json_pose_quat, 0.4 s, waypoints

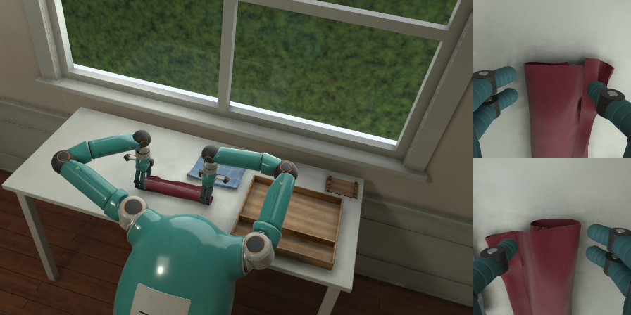R 426 51 39, 0 0 -100, -100 -7 0, 65, tips 0 -42 146, 12 41 147, -12 40 147. L 408 338 39, 0 1 -100, 100 6 0, 66, tips 0 42 145, 12 -41 147, -12 -41 147. Base. Camera -782 -331 1403, 73 17 -67, 29 -95 8
{"right": {"position": [0.426, 0.051, 0.039], "rotation": [0.001, -0.731, 0.682, 0.000], "gripper": 0.065, "thumb": [0.000, -0.042, 0.146], "index": [0.012, 0.041, 0.147], "middle": [-0.012, 0.040, 0.147]}, "left": {"position": [0.408, 0.338, 0.039], "rotation": [0.003, -0.685, -0.729, -0.003], "gripper": 0.066, "thumb": [0.000, 0.042, 0.145], "index": [0.012, -0.041, 0.147], "middle": [-0.012, -0.041, 0.147]}, "base": [0.000, 0.000, 0.000]}

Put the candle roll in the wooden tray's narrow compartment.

{"right": {"position": [0.424, 0.051, 0.017], "rotation": [0.001, -0.731, 0.682, 0.001], "middle": [-0.012, 0.041, 0.147]}, "left": {"position": [0.408, 0.338, 0.017], "rotation": [0.002, -0.685, -0.729, -0.002], "index": [0.012, -0.040, 0.147]}}
